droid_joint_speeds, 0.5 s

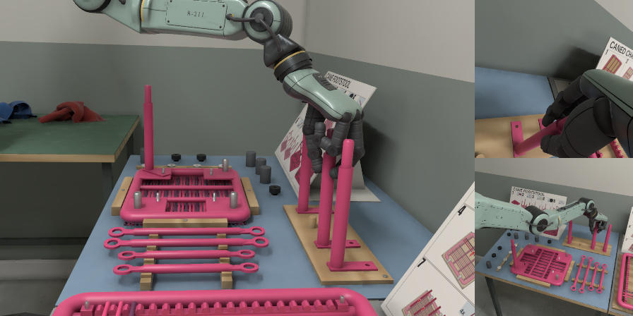R joints 12 50 36 -9 -50 15, 859 -175 157, 0 0 -100, 91 -41 0, 12, tips 19 38 149, 31 68 150, 8 71 150, -13 49 71. Torso joints 764. Base. Camera 832 -946 372, -16 95 -27, 98 18 3

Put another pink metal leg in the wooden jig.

[0.01, -0.10, 0.42, 0.08, -0.32, -0.14, 1.00, 0.002, 0.007, -0.001, 0.001, -0.003, -0.002, 0.000, -0.002, -0.001, 0.000, 0.004, -0.006, 0.000, 0.000, 0.000, 0.000]
